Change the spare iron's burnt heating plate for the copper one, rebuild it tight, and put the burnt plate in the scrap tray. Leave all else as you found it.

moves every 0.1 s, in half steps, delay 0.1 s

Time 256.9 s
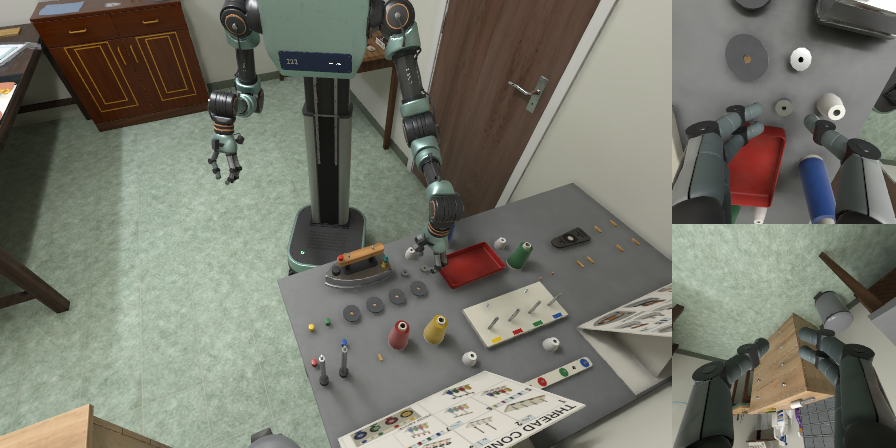C550 R409692463485591462588495453032t500475645i512524647m488524647e418674556 L573723402500600501452499588044t500531645i512469646m488470647e567658481

hold
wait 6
L498496501
hold
hold
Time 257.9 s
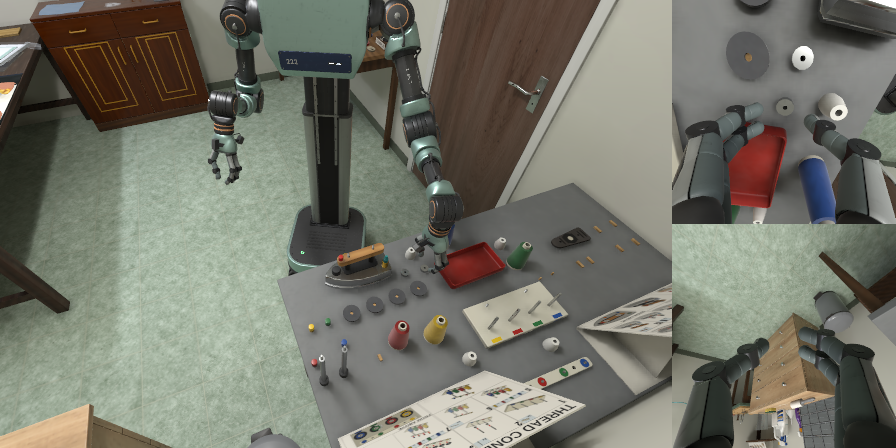C550 R408692463485591462588495453032t500475645i512524647m488524647e418674556 L573723402500600500451500587044t500531645i512469646m488470647e567658481

hold
L499508503
L497522504
L498534505
L500540504
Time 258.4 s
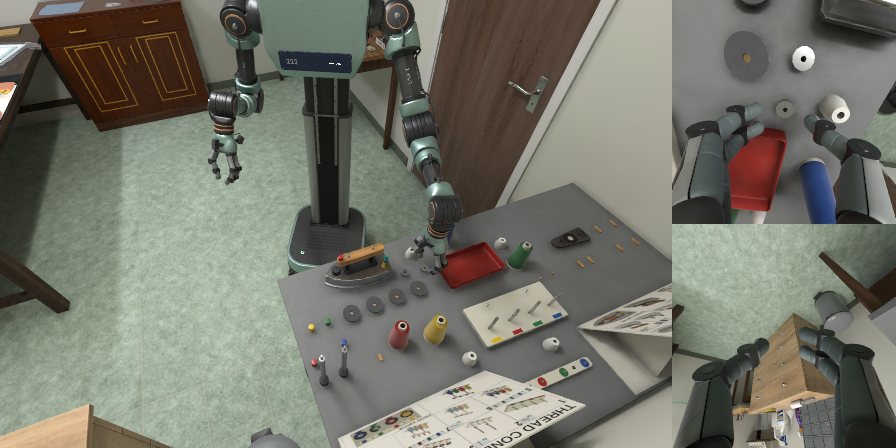C550 R408692463485591462588495453032t500475645i512524647m488524647e418674556 L573726402500600500451500587044t500531645i512469646m488470647e567658481

L499534503
L499522503
L499510503500500500500
hold
